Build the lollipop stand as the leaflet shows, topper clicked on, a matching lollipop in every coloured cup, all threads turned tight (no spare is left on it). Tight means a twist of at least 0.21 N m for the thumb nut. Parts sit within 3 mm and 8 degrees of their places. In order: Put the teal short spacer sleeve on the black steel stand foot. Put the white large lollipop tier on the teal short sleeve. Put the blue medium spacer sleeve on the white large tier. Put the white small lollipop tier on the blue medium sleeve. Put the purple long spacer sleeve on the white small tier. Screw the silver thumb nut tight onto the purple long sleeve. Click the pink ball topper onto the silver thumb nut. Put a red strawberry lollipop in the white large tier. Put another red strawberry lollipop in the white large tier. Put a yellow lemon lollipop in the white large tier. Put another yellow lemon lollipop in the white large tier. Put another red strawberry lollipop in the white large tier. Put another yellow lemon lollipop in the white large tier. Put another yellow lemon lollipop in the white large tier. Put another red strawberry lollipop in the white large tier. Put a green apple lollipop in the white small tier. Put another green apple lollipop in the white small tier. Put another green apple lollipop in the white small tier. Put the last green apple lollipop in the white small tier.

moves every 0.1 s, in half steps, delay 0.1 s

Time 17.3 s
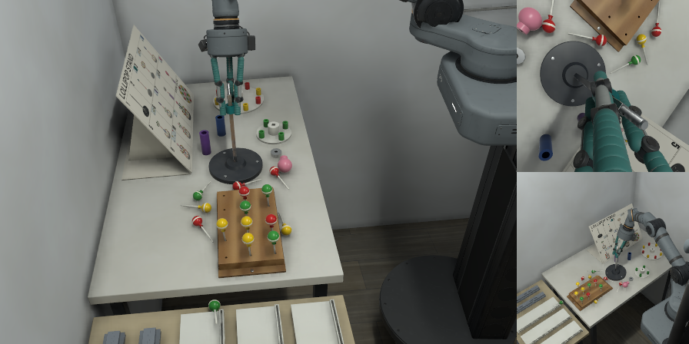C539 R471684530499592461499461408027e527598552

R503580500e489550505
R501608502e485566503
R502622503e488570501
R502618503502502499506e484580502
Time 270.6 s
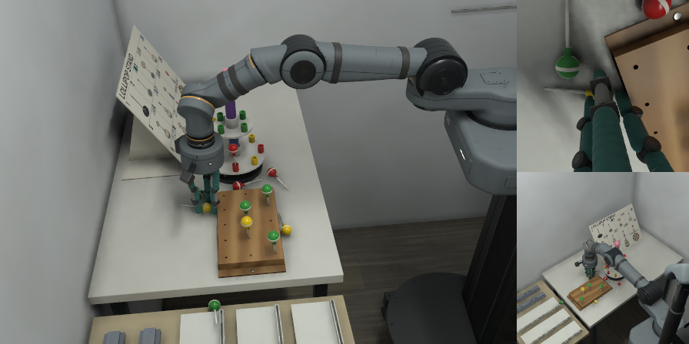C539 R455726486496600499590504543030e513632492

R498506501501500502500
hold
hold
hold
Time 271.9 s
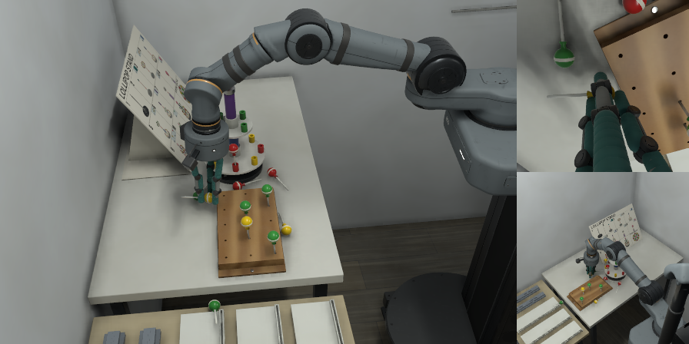C539 R459716485492600494593510536024e516619493

R557436497476530505500
R555442495476530505500
R550446498475530503500
R544454503474528501500
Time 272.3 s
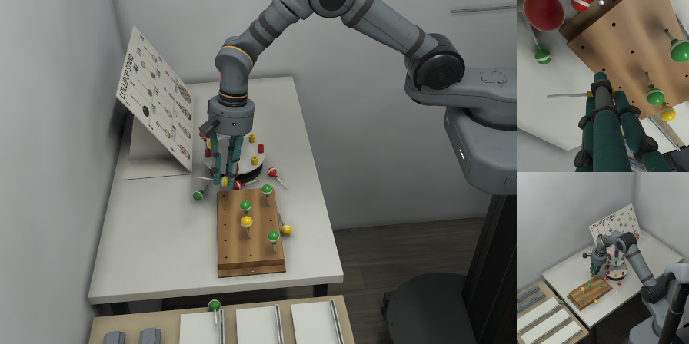C539 R470703485484597481597519512024e527598500

R539460509473528500500e546462551
R534470513473528500500
R530476518471526501500
R524480520470526499500
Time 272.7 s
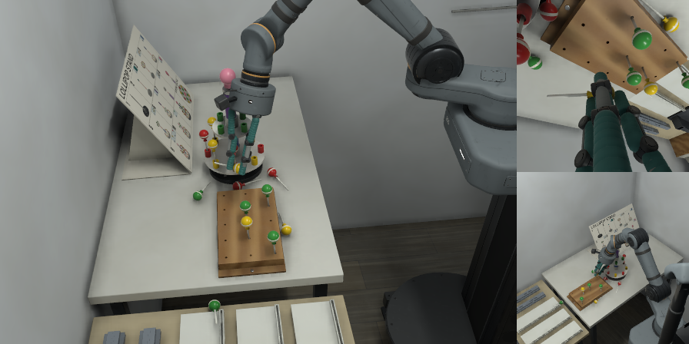C539 R478695487477592467597520487024e538588509

R522482521470526496500
R521482522470526496500
R522484521470524496500
R522484521470524496500
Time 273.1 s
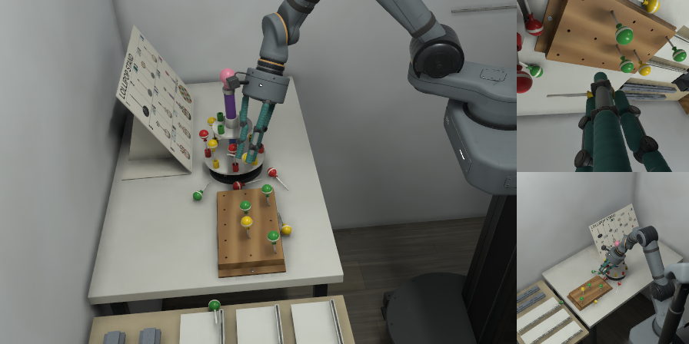C539 R483691492470584454593514465024e544586520

R522482524469524495500
R522482524469522495500
R522482524468522493500
R523484523470520492500
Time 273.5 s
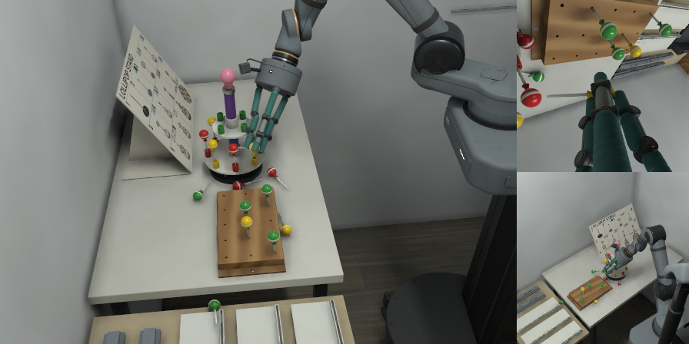C539 R488686498463572441584499446024e548586532

R523484525469520490500
R520486535469518490500
R516488543467518492500
R512492555466516490500
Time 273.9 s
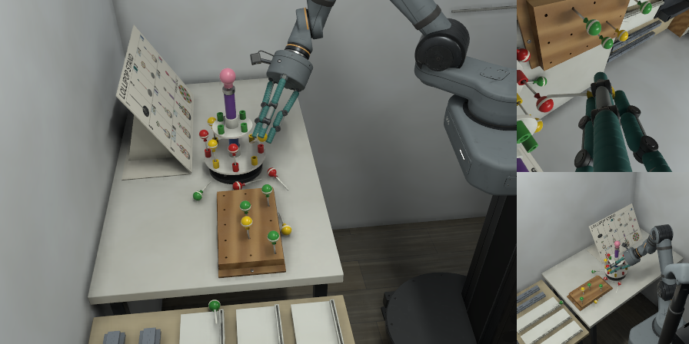C539 R492683503459561433576482437024e550587540

R506494567466516490500
R501498578466514487500
R496504584466514487500
R490510583466514487500
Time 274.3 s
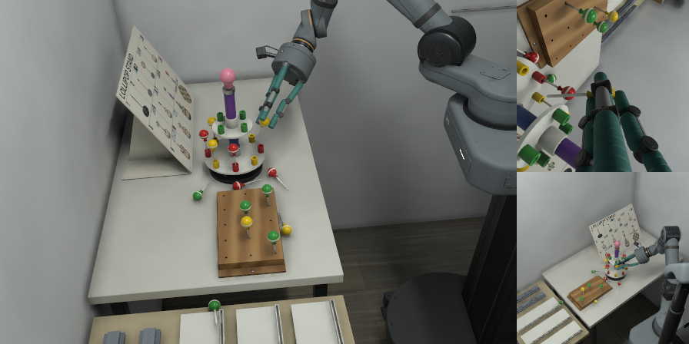C539 R493682518455547424566460436024e551596556

R485516579466514487500
R482522574466512487500
R478526569466510487500
R475528565468510486500
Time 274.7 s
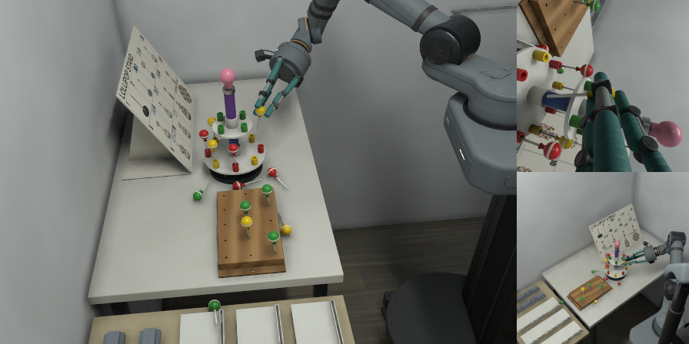C539 R490686535453531417556438445024e551613571

R473528559469510488500
R476526549473508490500
R481522538480506492500
R486514525487506495500
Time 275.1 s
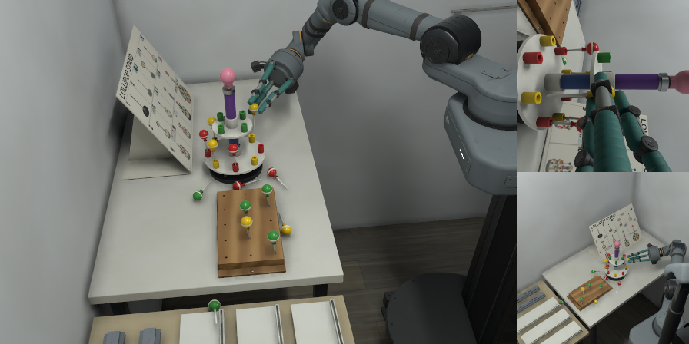C539 R485692547452517414547422458024e551637579

R490506514492504496500
R495502506496502498500
R497500502
hold
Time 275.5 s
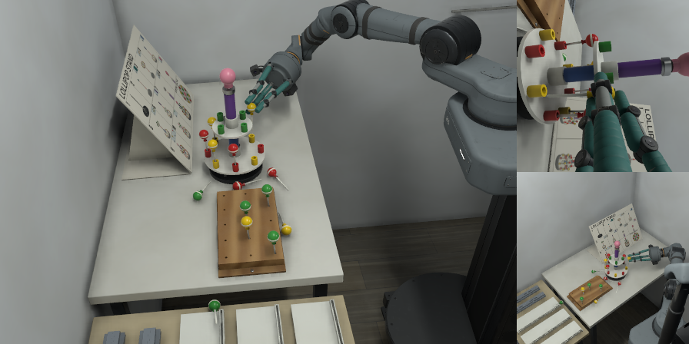C539 R484693550450513414544419462024e552647580

hold
R499502491501500502500
R498504484
R500504483
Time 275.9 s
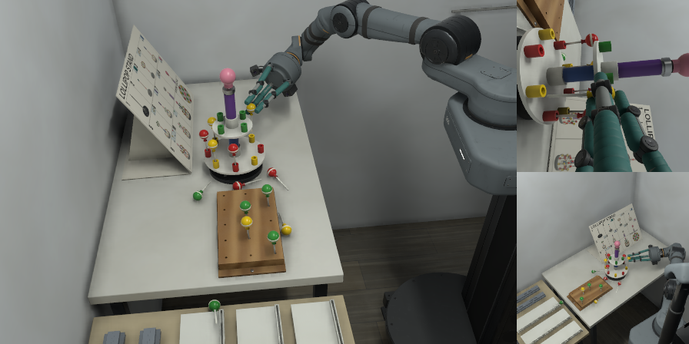C539 R483693549450513414545419461024e552647580

R499502488501500502500
R500504493
R500506497
R500510500
